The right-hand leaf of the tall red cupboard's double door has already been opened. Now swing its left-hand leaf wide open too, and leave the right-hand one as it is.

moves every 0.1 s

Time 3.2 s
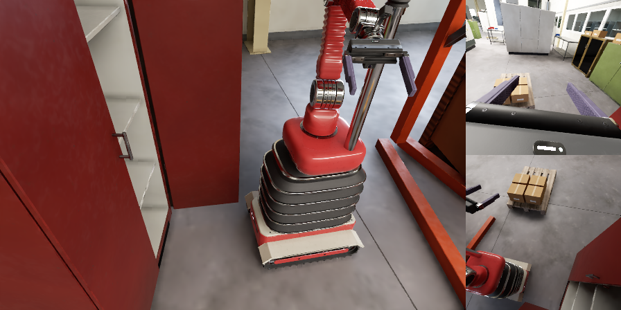C542 R592596411491529405401503510128

R500499500500500500496
R496499500500501500500
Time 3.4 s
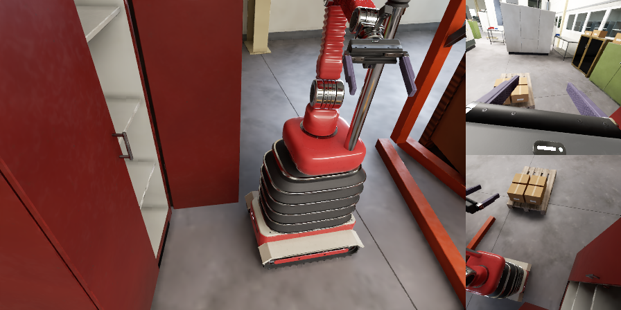C542 R591596411491529405401503511128

R489499500501503499491
R478500501502506498500
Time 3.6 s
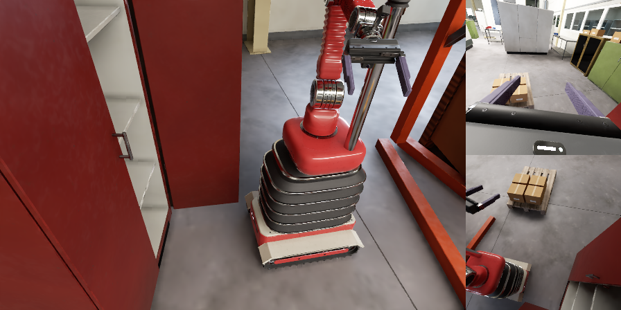C542 R588596411488530405401504513119

R467501502503509497495
R457502502504511497500
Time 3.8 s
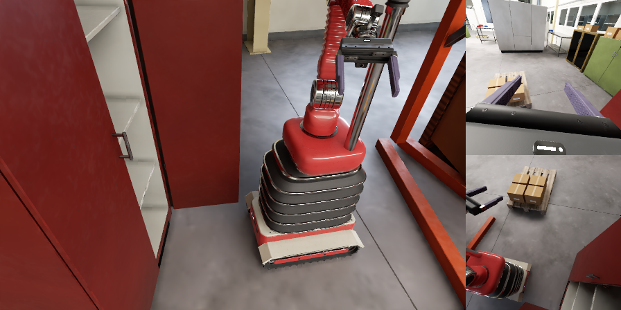C542 R581596412482533407402506520115

R449502503505513496496
R444503504506515496500
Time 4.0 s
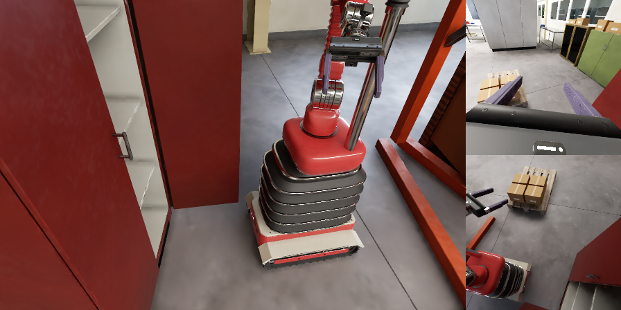C542 R570597413475537411405508530111

R442505505506515496495
R442505506505515496500
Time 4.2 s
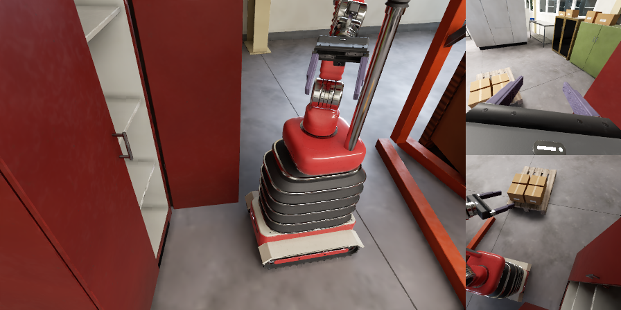C542 R558598414467542415409509540106

R443506507505515496496
R444507507505515496500
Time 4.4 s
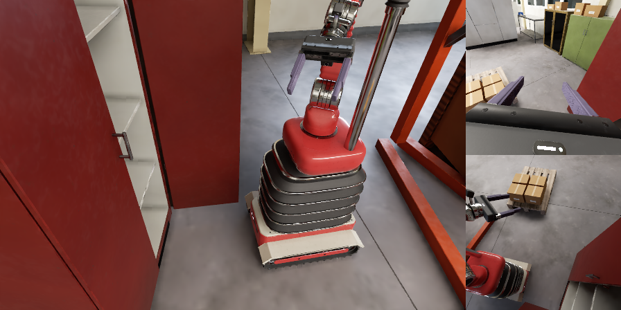C542 R546600415460546421414511550102

R444508508505514496496
R444509509505514496500
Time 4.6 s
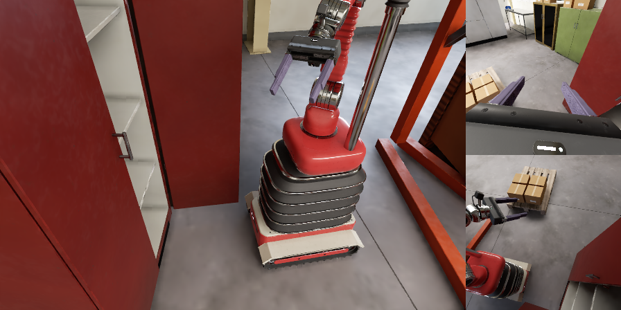C542 R534602417454550427420511558098

R445510509505514497496
R445511510505514497500
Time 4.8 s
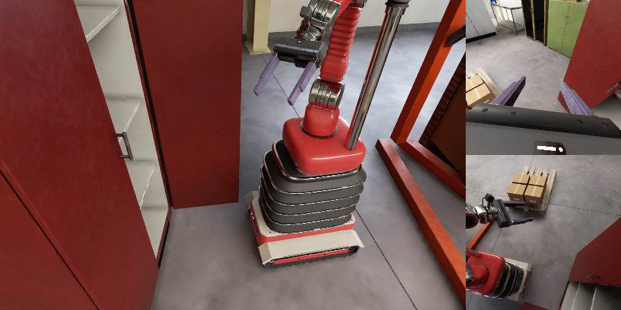C542 R522604419448554433426511566094

R446511510505514497495
R447512511505513497500
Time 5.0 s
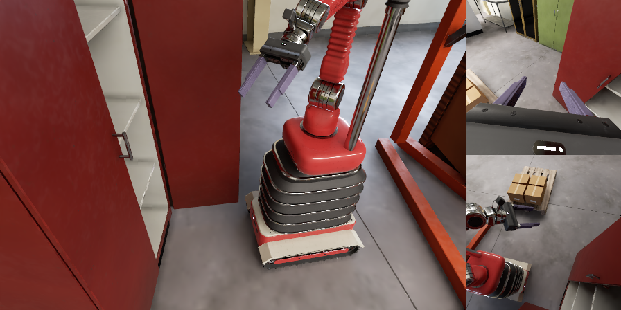C542 R511607421444558441433511574089

R448514512504512497496
R448515512504512497500
